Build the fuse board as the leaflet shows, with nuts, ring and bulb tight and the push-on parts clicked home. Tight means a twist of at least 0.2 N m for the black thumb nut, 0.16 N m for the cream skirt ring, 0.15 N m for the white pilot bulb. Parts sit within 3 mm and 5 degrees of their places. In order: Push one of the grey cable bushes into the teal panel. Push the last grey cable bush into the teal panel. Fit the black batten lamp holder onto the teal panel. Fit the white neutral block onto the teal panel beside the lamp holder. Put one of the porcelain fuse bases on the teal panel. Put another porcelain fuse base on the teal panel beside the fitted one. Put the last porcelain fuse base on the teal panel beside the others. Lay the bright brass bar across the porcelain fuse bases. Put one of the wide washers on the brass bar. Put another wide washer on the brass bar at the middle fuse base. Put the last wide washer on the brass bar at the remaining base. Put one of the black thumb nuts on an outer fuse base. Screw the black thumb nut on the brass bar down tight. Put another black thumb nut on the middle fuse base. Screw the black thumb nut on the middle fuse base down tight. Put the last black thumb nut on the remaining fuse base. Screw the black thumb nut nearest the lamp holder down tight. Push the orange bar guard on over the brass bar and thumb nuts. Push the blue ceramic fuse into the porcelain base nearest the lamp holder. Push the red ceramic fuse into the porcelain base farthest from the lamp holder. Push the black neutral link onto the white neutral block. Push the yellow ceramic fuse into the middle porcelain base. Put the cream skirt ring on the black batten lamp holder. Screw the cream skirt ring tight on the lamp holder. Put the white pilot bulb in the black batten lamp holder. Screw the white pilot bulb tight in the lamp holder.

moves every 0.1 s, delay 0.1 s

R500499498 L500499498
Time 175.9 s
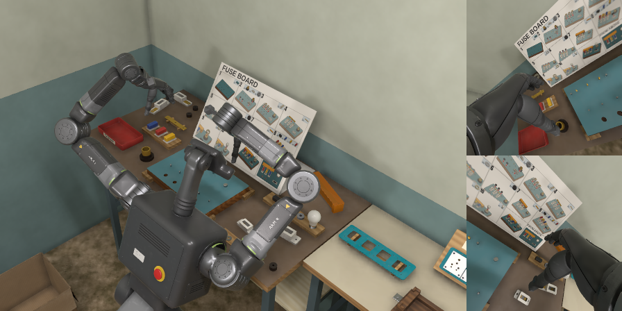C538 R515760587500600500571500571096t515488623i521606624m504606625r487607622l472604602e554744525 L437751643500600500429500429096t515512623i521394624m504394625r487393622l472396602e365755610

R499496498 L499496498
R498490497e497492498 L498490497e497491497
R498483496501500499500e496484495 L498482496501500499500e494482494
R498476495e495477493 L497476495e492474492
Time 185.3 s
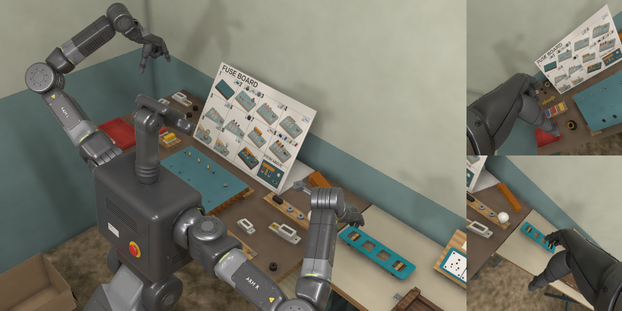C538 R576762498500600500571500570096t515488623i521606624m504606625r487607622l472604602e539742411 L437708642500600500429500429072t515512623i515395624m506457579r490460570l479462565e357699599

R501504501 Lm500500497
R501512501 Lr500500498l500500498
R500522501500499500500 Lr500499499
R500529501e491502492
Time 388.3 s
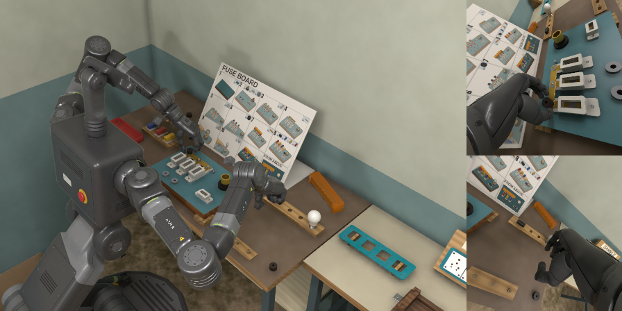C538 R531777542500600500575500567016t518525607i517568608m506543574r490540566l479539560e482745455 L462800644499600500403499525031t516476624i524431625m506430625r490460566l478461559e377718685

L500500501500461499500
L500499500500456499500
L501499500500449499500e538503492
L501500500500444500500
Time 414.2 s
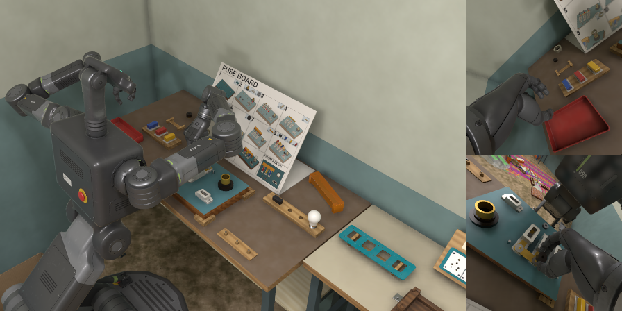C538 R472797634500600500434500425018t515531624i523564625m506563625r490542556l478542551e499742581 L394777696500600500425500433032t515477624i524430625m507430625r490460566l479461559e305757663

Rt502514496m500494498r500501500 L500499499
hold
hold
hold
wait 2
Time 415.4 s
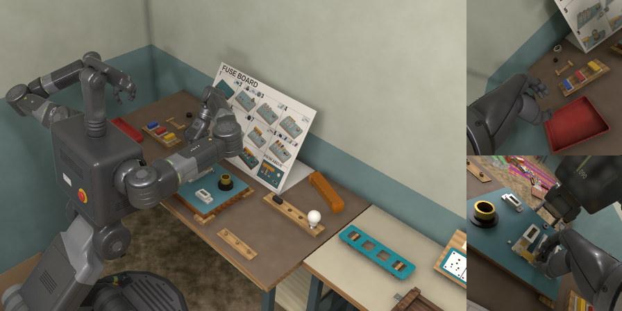C538 R472797633500600500434500425018t515531624i523564625m506563625r490543556l478542551e500742581 L394777696500600500425500433032t515477624i524430625m507430625r490460566l479461559e305757663

hold
R500500499
R500502500
R499504500
R499504500
R500504500
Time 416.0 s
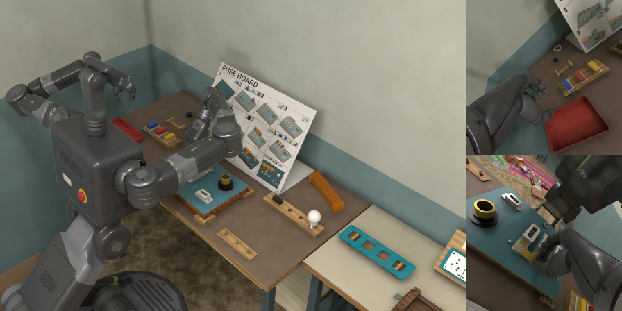C538 R472798634500600500434500425018t515531624i523564625m506563625r490543556l478542551e499743581 L394777696500600500425500433032t515477624i524430625m507430625r490460566l479461559e305757663

R500504499
R500504499
R500503498
R500502498
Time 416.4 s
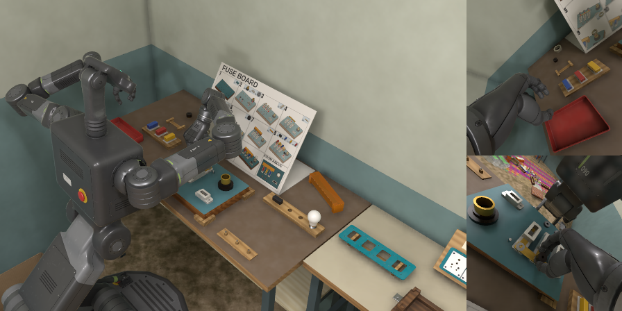C538 R472800634500600500434500425018t515531624i523564625m506563625r490543556l478542551e499744581 L394777696500600500425500433032t515477624i524430625m507430625r490460566l479461559e305757663

hold
R500500498
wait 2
R500500498500517500500
R500499498500534500500e518500480
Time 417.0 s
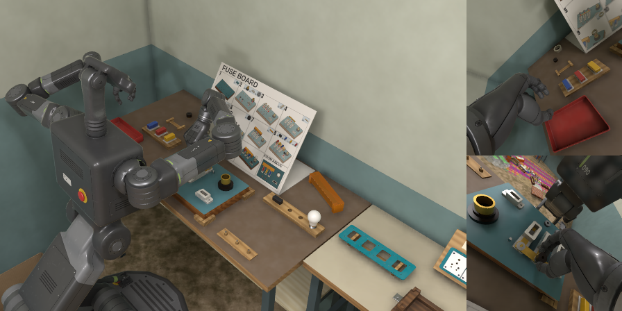C538 R472800634500600500434500425018t515530624i523563625m506562625r490543556l478542551e499744581 L394777696500600500425500433032t515477624i524430625m507430625r490460566l479461559e305757663

R501499498501548501500
R501499498501556500500e531498457
R501500498500561501500
R501500498500561501500e526490451
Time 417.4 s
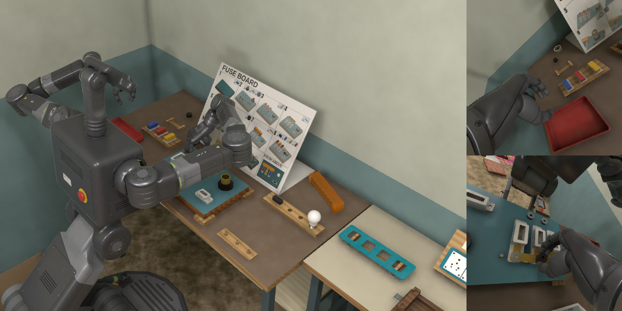C538 R472800634501600500403501476018t514530624i523563625m507562625r490543556l478542551e509745569 L394777696500600500425500433032t515477624i524430625m507430625r490460566l479461559e305757663

R501499498501558501500t504515496
R501499498501554500500e513475462
R500499498501547501500e506467473
R500499498501538501500
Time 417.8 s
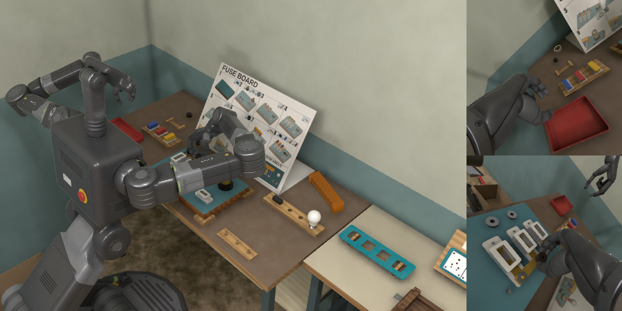C538 R472800634501600500416501554017t515531624i524564625m507563625r490543556l478542551e517738551 L394777696500600500425500433032t515477624i524430625m507430625r490460566l479461559e305757663

R500499498500533501500e494459494
R500500498500531500500
R500500498500529500500
R500500497500526500500e487470506
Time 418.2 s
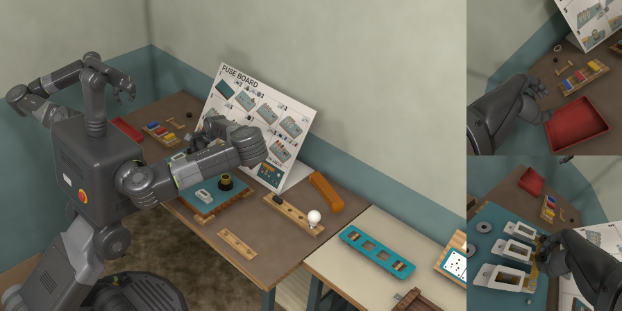C538 R472800634500600500452500588018t515531624i524564625m507563625r490543556l478542551e515722548 L394777696500600500425500433032t515477624i524430625m507430625r490460566l479461559e305757663

R500500497500524500500e498495501
R500500497500524500500e507516498
R500500498500526500500e511527499
R500500498500534500500t504513496i499491497e507530507
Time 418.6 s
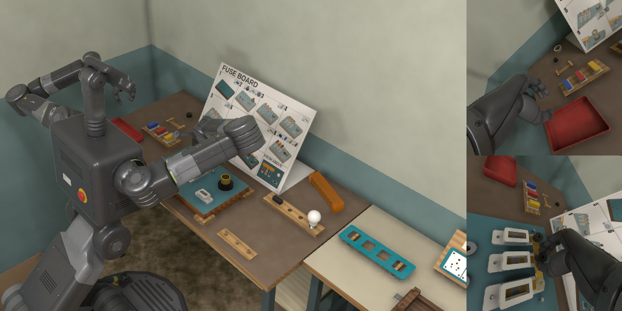C538 R472800634500600500481500598017t515531624i524564625m507563625r490543556l478542551e513717549 L394777696500600500425500433032t515477624i524430625m507430625r490460566l479461559e305757663

R500500498500545500500
R500500498500553500500
R500500498500557500500e479501545
R500499499500560500500
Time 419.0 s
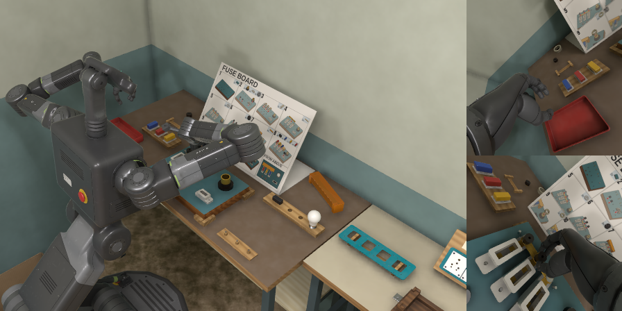C538 R472800633499600500543500590017t516531624i524564625m507563625r490543556l478542551e513726555 L394777696500600500425500433032t515477624i524430625m507430625r490460566l479461559e305757663

R500499499499561500500e470505550
R500500498499557500500e469503544
R500499498499551499500
R500499498499535499500t501507498i499496499m500498499
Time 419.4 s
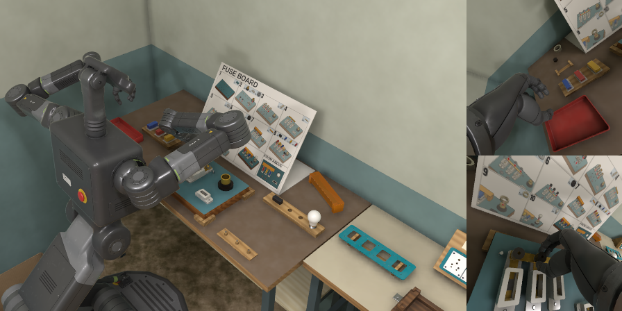C538 R472800633499600501596501530017t516531624i524564625m507562625r490543556l478542551e502726574 L394777696500600500425500433032t515477624i524430625m507430625r490460566l479461559e305757663

R500500498499517500500t499500500i500501500m500501500
R500498499499495500500t500499500m500501500
R500496499500475500500t500499500i500502500m500502500e508490488
R501496499500459500500t500498500i500502500m500502500e516485476
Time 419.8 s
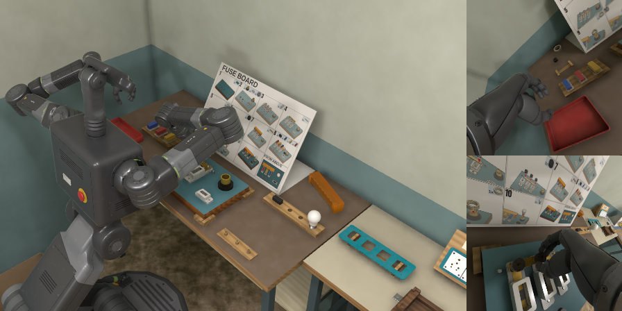C538 R471800633500600500600500503020t516529625i524565625m507563625r490543556l478542551e498728579 L394777696500600500425500433032t515477624i524430625m507430625r490460566l479461559e305757663

R500497499500448500500t500498500i500502500m500503500e524489465
R500498499500442500500t500495500i500504500m500505500r500498503l501498502
R500499498500440500500t499496500i500502500r500497504l501498503e528500453
R501499498500442501500r500498506l500498506e524498452
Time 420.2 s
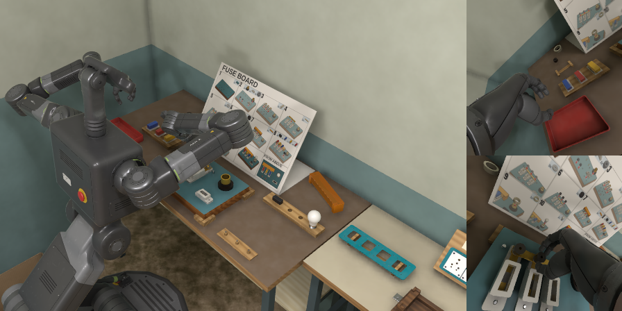C538 R471799634500600500583500556025t516527625i524568625m507566625r490543556l478542551e507724566 L394777696500600500425500433032t515477624i524430625m507430625r490460566l479461559e305757663

R500499499501446501500r500500504
R500498499501452501500r500500503l501499503e510495471
R500501498501459501500r500500502l501500502e502490483
R501499500501467501500r500500502
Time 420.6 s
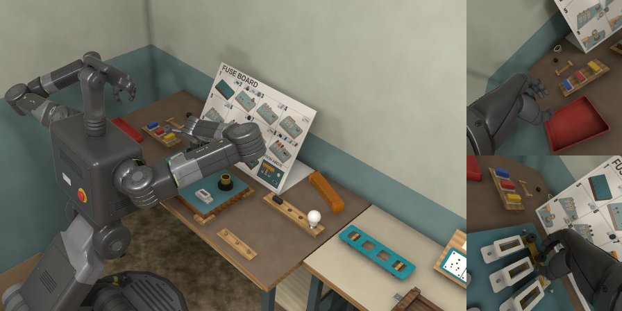C538 R471800633500600499510501600031t516524625i524569625m507569625r490541563l478539557e514723550 L394777696500600500425500433032t515477624i524430625m507430625r490460566l479461559e304756662

R501498500501471501500r500500502l500500502
R501499500500473500500r500500502
R502499500501472500500
R501499500501470500500
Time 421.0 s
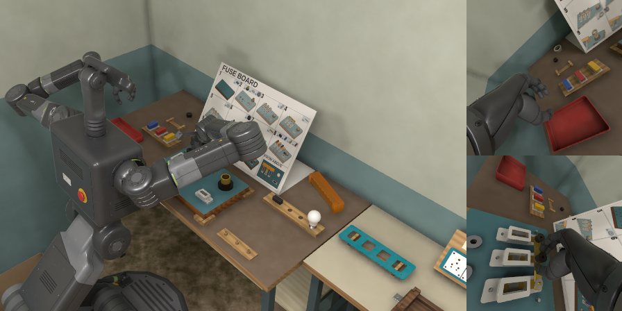C538 R472799633500600500467500594031t516524625i524569625m507569625r490540565l479539559e514720547 L394777696500600500425500433032t515477624i524430625m507430625r490460566l479461559e305757663

R501499499500468500500
R500499499500466500500e504533508
R500500499500460500500
R500500499500451500500e493529529
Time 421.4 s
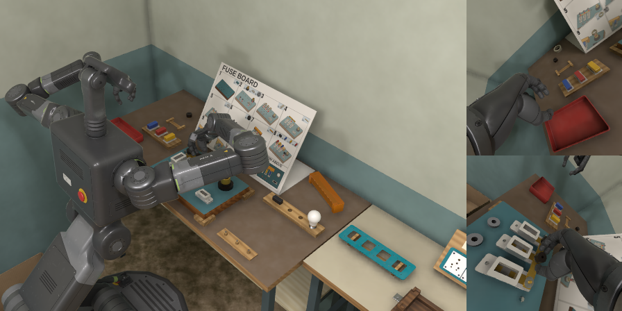C538 R472799633500600500430500571031t516524625i524569625m507569625r490540566l479539560e517733548 L394777696500600500425500433032t515477624i524430625m507430625r490460566l479461559e305757663

R500499499500444500500
R500499500500441500500e479515546
R500501500500440500500
R500502500500440500500e468504551
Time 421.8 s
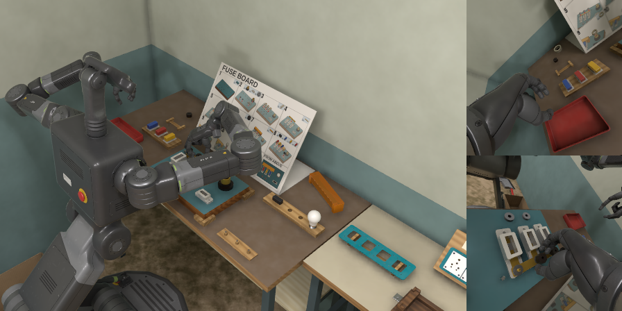C538 R472799633500600500400500505031t515523625i524569625m507569625r490540566l479539560e513743561 L394777696500600500425500433032t515477624i524430625m507430625r490460566l479461559e305757663

R500503499500445499500
R500501499500452498500t500502500
R501500499500468498500t500506500i499496501m500496501
R501499499
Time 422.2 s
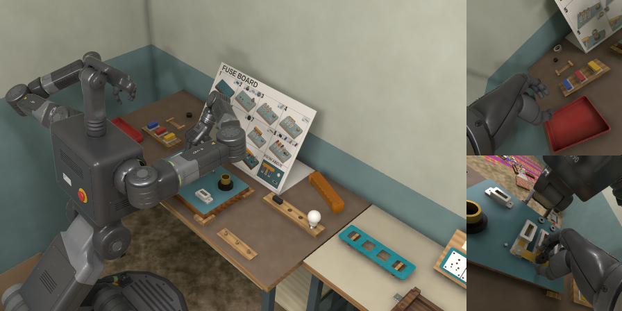C538 R472800634499600500425499434030t516524625i524569625m507569625r490540566l479539560e501745579 L394777696500600500425500433032t515477624i524430625m507430625r490460566l479461559e305757663

R501499498500509499500t499505500i500494500m500496500e504496495
R501499498500529499500t499500500i500493500m500494500
R501499498500544499500i500493500m500494500e524500471
R501500498500554500500t501502499i500498499m500499499
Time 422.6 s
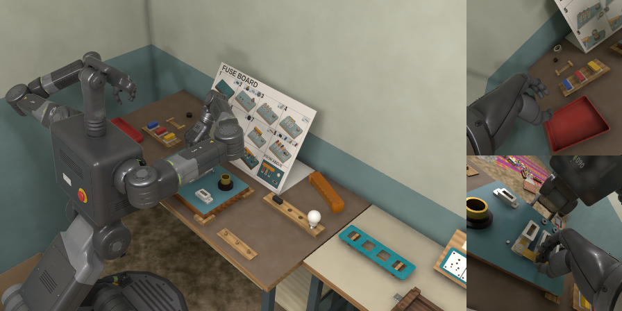C538 R472800634500600500422500438021t514528625i524563626m507564626r490540566l479539560e502744578 L394777696500600500425500433032t515477624i524430625m507430625r490460566l479461559e305757663

R501499499500559500500t502509498i499497498m500498498r500500499l500500499e530496453
R501499499500561500500t502513497i499495498m499494497r500500497l501500497
R501499500501559500500t502514496i499492497m499491496e522485452
R501499500501557500500r500500497l501501497
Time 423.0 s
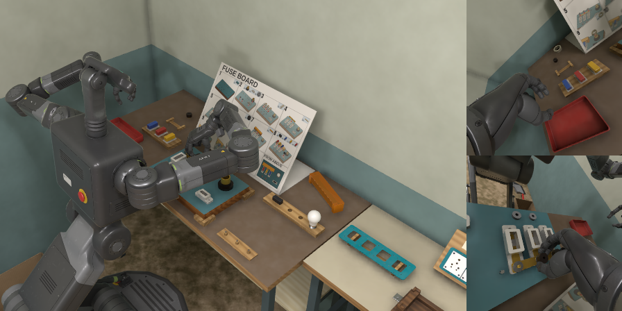C538 R472800633501600499401501511018t515530624i524561625m507565626r490540565l479539559e513743560 L394777696500600500425500433032t515477624i524430625m507430625r490460566l479461559e305757663

R501498499501550500500t501512497r500500497l501501497e508470470
R501498499502541501500e501463482
R501498499502534501500t500512497r500500497l500500498
R502499499501531500500i498493498l500500498e488454500
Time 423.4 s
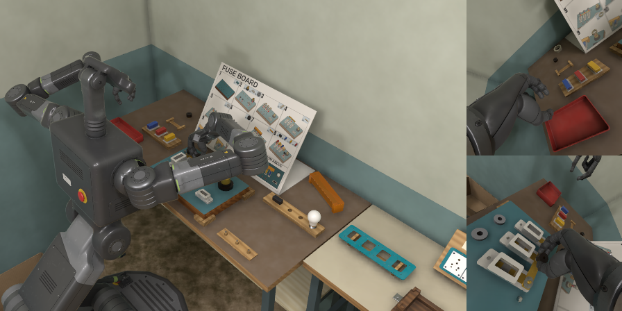C538 R471801633500600499431500572016t515531624i524560625m506564625r490540561l479540555e517732548 L394777696500600500425500433032t515477624i524430625m507430625r490460566l479461559e305757663

R502499499500529500500r500501497l500500498
R502499499500527500500e483461509
R502499498500525500500r500501498l500501499e492483504
R502499498500524500500e502506500
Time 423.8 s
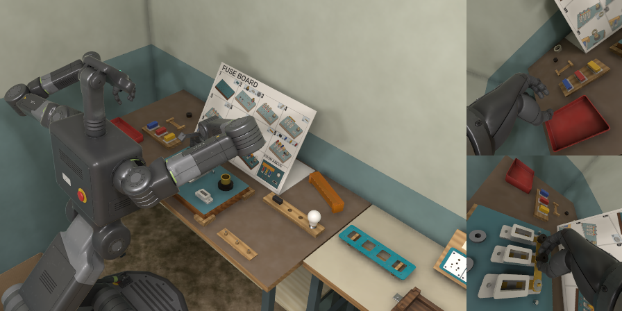C538 R471801633499600500462500592016t515531624i524561625m506565625r490541558l479540553e512715550 L394777696500600500425500433032t515477624i524430625m507430625r490460566l479461559e305757663

R502499498500524499500e509521498
R502499498501529499500t500511497m500490497r499501499l500501499e510530501 Le501501500
R502499498501540499500
R502499499500549500500
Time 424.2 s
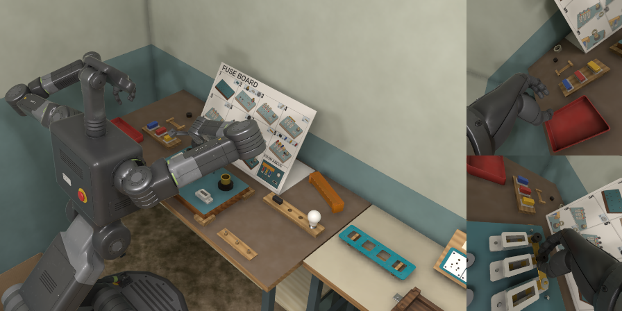C538 R471801633500600499495501600016t515532624i524561625m506565625r490542557l478541552e514722549 L394777696500600500425500433032t515477624i524430625m507430625r490460566l479461559e305757663

R502499499500556500500e484505540
R502499498500559499500
R502499498500561499500e470502551
R502499497500560499500
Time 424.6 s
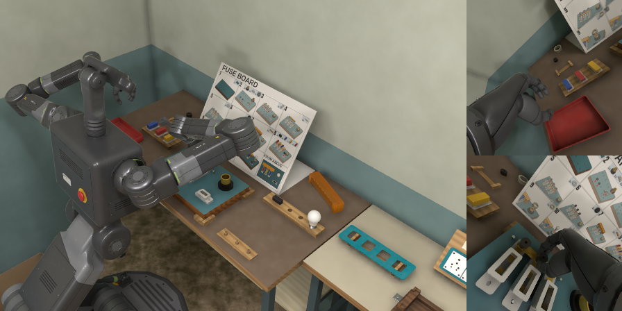C538 R471800634499600500568501573017t515531624i524561626m507565626r490542556l478542551e509726563 L394777696500600500425500433032t515477624i524430625m507430625r490460566l479461559e305757663

R501499497499554499500e471503539
R501499496499544499500t499509497i499494498m499493497r500501500e476502529
R500499496499526499500t499503499i500498499m500498499r500501500e485501517
R500499496t499500500i500501500m500501500r500499500e493500507 L500498498500500500500
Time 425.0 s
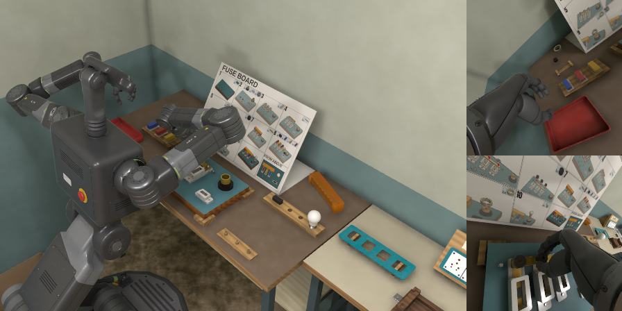C538 R471800634499600500600501507017t516530624i524561625m507564625r490542556l478542551e499727579 L394777696500600500425500433032t515477624i524430625m507430625r490460566l479461559e305757663

R500499496500502500500t500499500i500502500m500502500r500499500
Rt499499500i499502500m500502500
Rt499499500i499502500m500503500
Rt499495500i499506500m500505500r500500501l500499501
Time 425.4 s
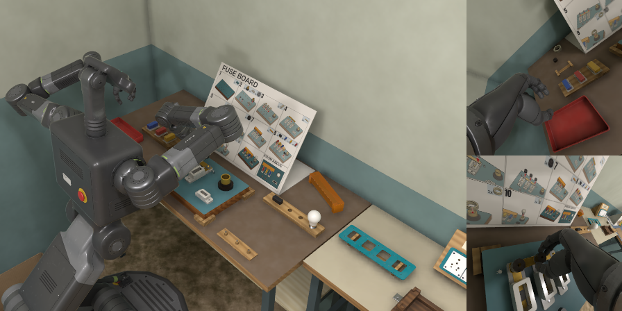C538 R472800633499600500600501498022t516528625i525564626m507566626r490542556l478542551e498727580 L394777696500600500425500433032t515477624i524430625m507430625r490460566l479461559e305757663

Rt499494500i499507500r500498503l501498503
Rt499496500m499502500r500499506l501498505
R500499499500497500500t500499500i500501500
R500497499500483500500t500501500r500500503
